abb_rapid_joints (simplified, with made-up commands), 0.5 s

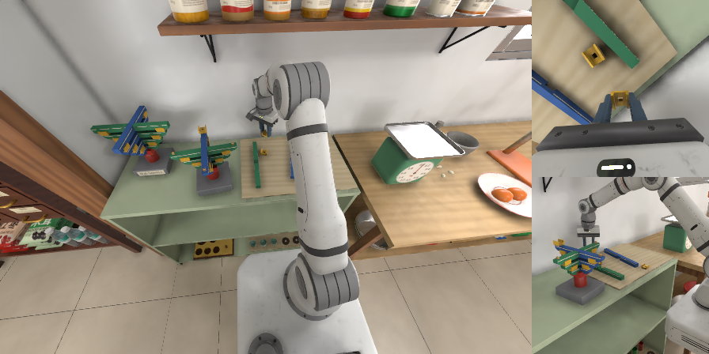R joints -7 40 79 -5 57 52, 700 65 71, 8 -6 -100, 68 74 1, 29. Torso joints 385. Base. Camera -1 142 610, 62 -7 -78, -11 -99 0
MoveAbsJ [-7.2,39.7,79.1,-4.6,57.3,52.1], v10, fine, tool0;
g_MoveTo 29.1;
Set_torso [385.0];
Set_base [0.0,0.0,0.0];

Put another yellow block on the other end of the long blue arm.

MoveAbsJ [-11.7,24.6,91.6,-3.8,59.5,44.8], v300, fine, tool0;
g_MoveTo 0.3;
Set_base [0.1,0.0,0.0];
